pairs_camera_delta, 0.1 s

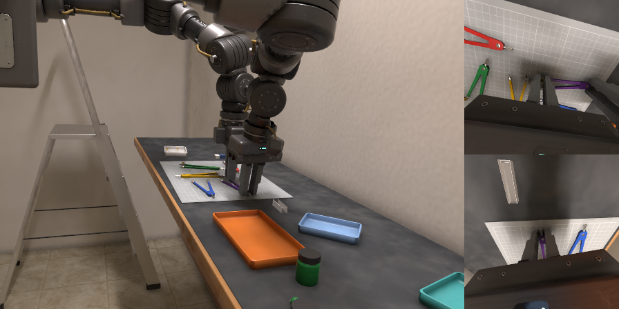R 35 76 804, -15 92 36, -87 5 -50, 14. L -4 46 900, -7 98 21, 30 22 -93, 7. Base. Camera 257, 6 -98 -21

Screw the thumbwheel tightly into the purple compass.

R: position x=+0 y=+0 z=+1 rotation rx=+0.1 ry=-0.2 rz=+0.0 grip=-6 | L: position x=-1 y=+0 z=-1 rotation rx=-2.1 ry=+31.7 rz=+6.8 grip=-7 | base forward=+0 left=+0 turn_left=+0.0
